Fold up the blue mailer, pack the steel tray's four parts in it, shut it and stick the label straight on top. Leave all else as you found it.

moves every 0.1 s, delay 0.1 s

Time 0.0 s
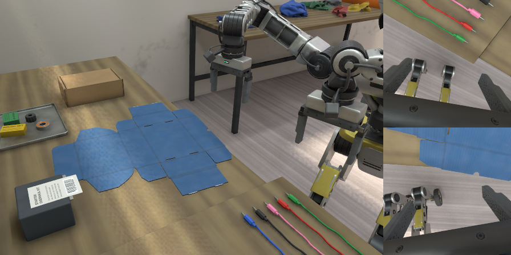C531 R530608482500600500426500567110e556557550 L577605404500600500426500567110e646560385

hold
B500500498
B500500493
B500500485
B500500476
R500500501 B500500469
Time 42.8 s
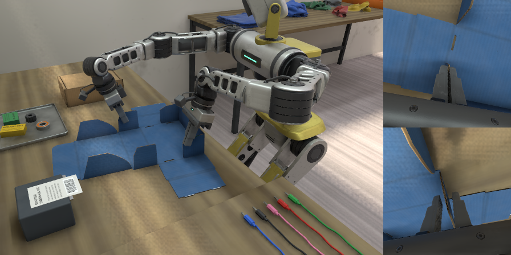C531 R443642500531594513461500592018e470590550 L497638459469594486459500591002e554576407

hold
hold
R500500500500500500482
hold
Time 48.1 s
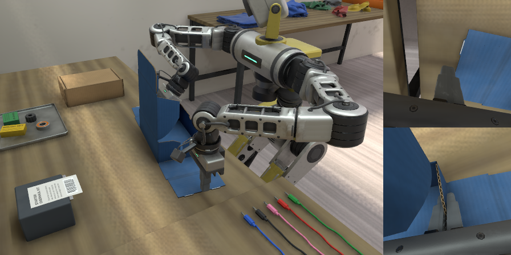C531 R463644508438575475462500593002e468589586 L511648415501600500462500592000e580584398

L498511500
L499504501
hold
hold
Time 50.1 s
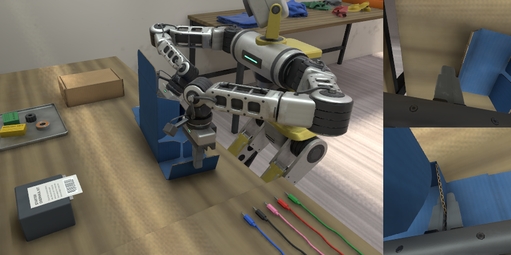C531 R463644508438575475462500593002e468589586 L504635432501600499462501592000e568577401

L489508525
L495517509
L500523498
L501525494
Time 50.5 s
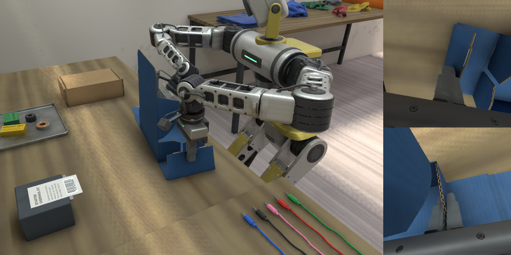C531 R463644508438575475462500593002e468589586 L502640438501600499462501592000e563579402

L502525491
L502525491
L501521494
L500516497e500502500
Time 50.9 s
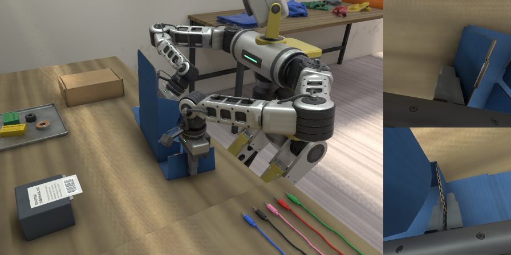C531 R463644508438575475462500593002e468589586 L503649435501600500462501592000e565583401

L498509503
L496504507
L496502507
hold
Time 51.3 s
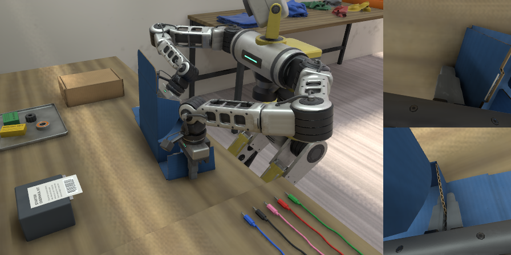C531 R463644508438575475462500593002e468589586 L503651436501600499461501592000e564583402

L497499505
L496495505501501501500
L496489506500501503500
L496484507499500506500
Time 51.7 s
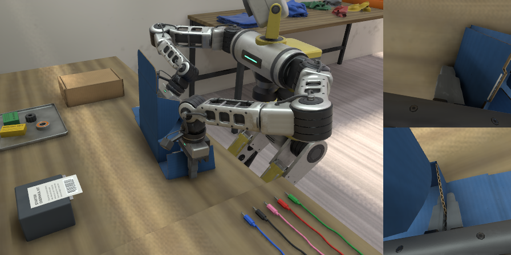C531 R463644508438575475462500593002e468589586 L503649436500600498462502593000e564582402

L495481509498500510500
L494480511497500513500
L492479515496501515500
L491479518496501516500
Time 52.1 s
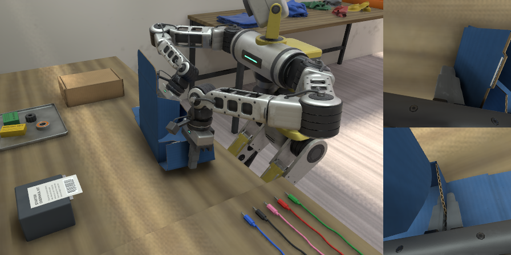C531 R463644508438575475462500593002e468589586 L502641438484598491462502592000e568579401

L490480522496500517500
L489482525496501517500
L488485528495502517500
L488489528494503517500e485492506
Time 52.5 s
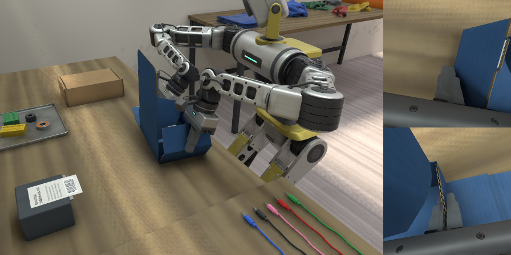C531 R463644508438575475462500593002e468589586 L498632446467593484459501591000e565576402

L489492525495504515500
L492493519496505512500
L492487515
L491480515497504507525
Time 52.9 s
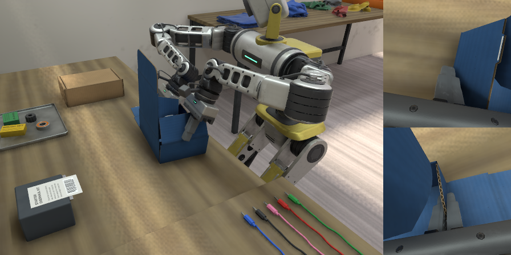C531 R463645508439575475463501593002e468589587 L496627453459589482460500592000e560572405

L492483512
L494492505498501504540
L494503506500502504539
L493513508501502503540
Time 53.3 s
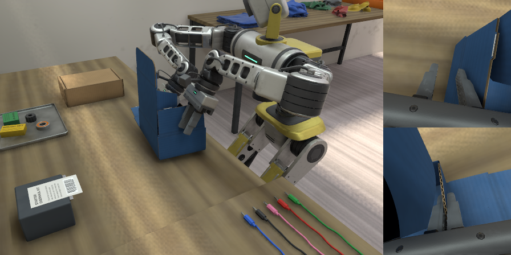C531 R463644509439575475463501593003e468589588 L495623454457588479460502592038e559570406

L494521510501503503540
L494524510501503503540
L493527510500503502540e490510502
L493534511499502500500e484510505
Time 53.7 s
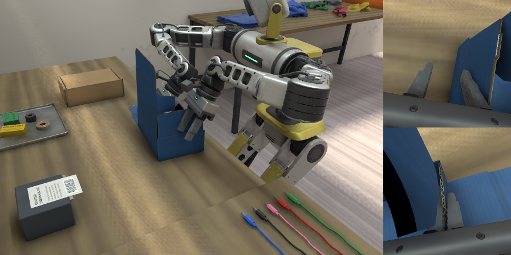C531 R462645510437575479466498594004e468589586 L495627454453587482460498592047e560573404

R497502500500500499500 L497502500500500499500
hold
L495499500496501501495
L496503504497501501500
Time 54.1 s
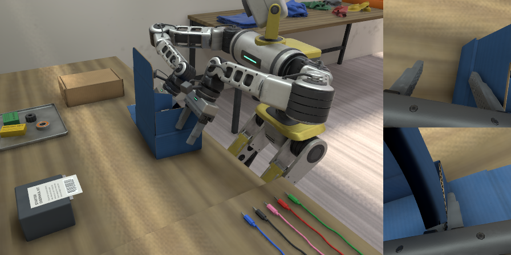C531 R460645511436575481469498595003e468589587 L495627454454588484461496592066e562573404

R504502494 L496502501
hold
L499502499
hold
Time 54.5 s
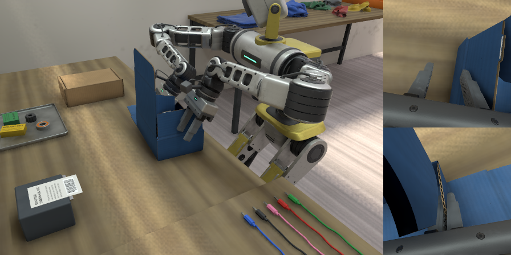C531 R460645510437575480468499595002e468589586 L495627454454587483461497592045e561573404

R503503497
R503503498 L497502501
hold
hold
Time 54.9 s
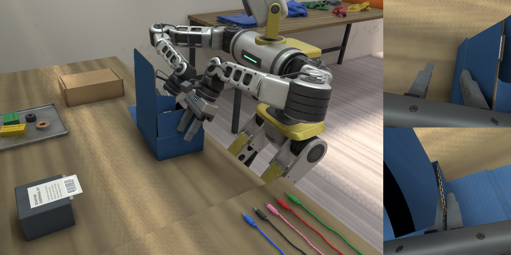C531 R460645510437575480468499595002e468589586 L495627454454587483461497592045e561573404

L498502500
R502502498500496501500 L498501500498499500508
R501501499499493502500 L499500500
R500499500498490503500 L499498501498498500500
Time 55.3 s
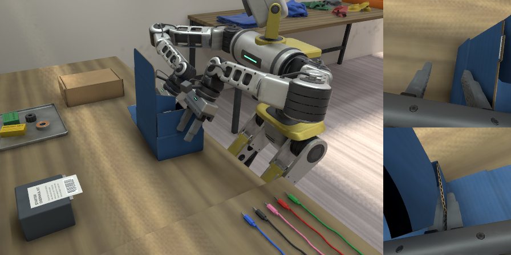C531 R460644510437575478466499594002e468589588 L495627454454587482461498592051e561573404

R500498501497489505500 L499496502498498501500
R500500500497491505500 L499495503498498501500
R501504498499494503500 L500495502498497500500
R501507497 L499495501
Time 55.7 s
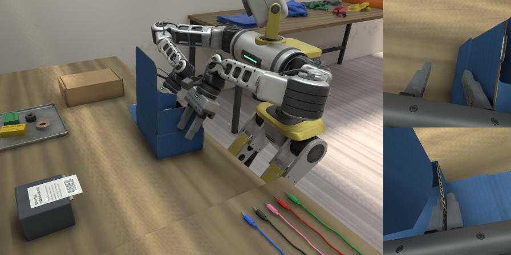C531 R460644511438573471458501591002e469589593 L496625455454587479459500591052e559571405

R501509498500497502500 L499495501498498500500
R501510499
hold
hold
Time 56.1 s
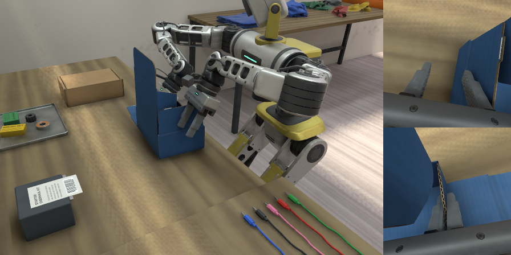C531 R460644511439573469456501590002e469589594 L496624455455586477457502590052e558570406

R500508499 L500501498
R500507499500499504500 L503501496500498501500
R499506499499498506500 L504497495
R498505499498498507500 L504491496
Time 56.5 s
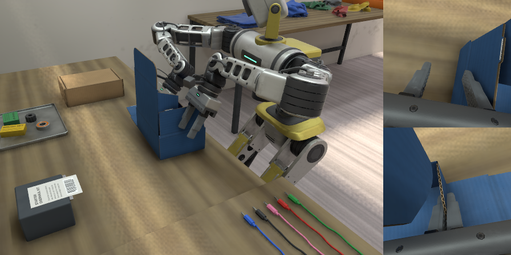C531 R460644510439573469455501589002e469589594 L497624453455586476456502590053e560571405

R497504499498499508500 L502483498
R497504500498499508500e499503498 L500479500
R496505500498499507500e500504498 L497481503
R496505500498500507500 L496486506
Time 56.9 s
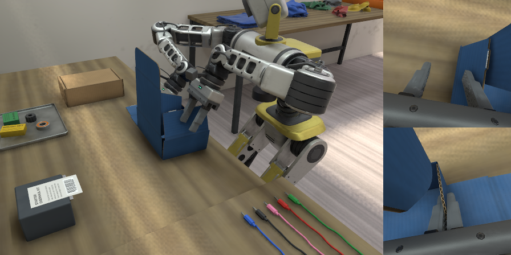C531 R460643510436569466454500589002e469589593 L498616453455586476456501590053e561568406

R496506501498500506500 L497492504
hold
R496507500
hold
L499500500499499499500
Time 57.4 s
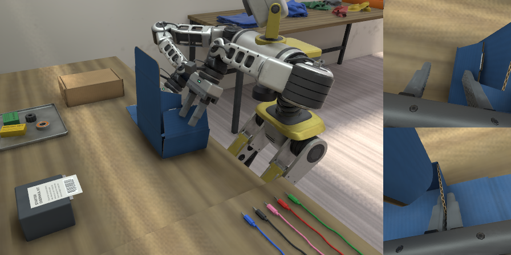C531 R460643510436568465454501589002e469589594 L497614454455586476456502590053e560566406

L500498496497495496500
L499496492494492493507
L497496489491491489500
L494495489490491487511
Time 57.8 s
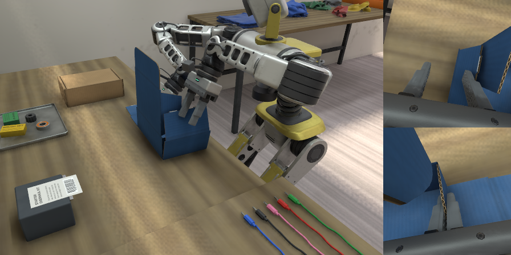C531 R460643510435568466454500589002e469589593 L497613452464587467449511586060e555563410

L492493491489492487500
L491492493489493487510e478482524
L493492497489494487500e479477529
L494493502489494489506e481477531
